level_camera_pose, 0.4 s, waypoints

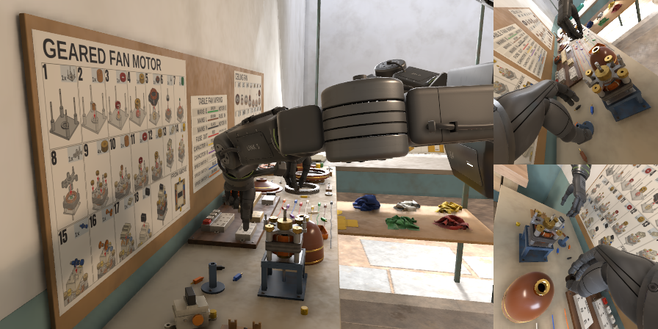R 137 251 1057, -5 100 -3, -84 -6 -54, 8, tips 13 30 104, 20 51 105, 5 50 105, -9 36 47, -18 35 43. L -2 269 809, 0 100 2, -1 2 -100, 54, tips 12 -6 104, 19 -72 105, 5 -73 105, -8 -34 56, -18 -33 50. Camera 453, 0 18 98, 100 0 0
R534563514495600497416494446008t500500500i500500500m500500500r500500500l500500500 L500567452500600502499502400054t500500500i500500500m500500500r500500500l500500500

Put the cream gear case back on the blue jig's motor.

R534563514495600497416494446000t501507498i499496499m500497499l500500501 L472594430499600503531504405054i500499500l500500499
